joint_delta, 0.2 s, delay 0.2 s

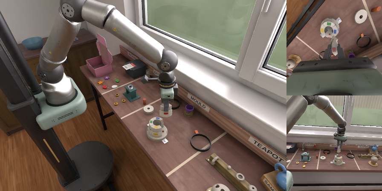R joints 54 35 3 90 -2 54 -15, 395 -442 154, 1 -1 -100, 57 82 0, 18. Torso joints 494. Base. Camera 19 -872 689, 40 66 -63, 83 -56 -5

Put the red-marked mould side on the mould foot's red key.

R566511555507458483248482 B500500500
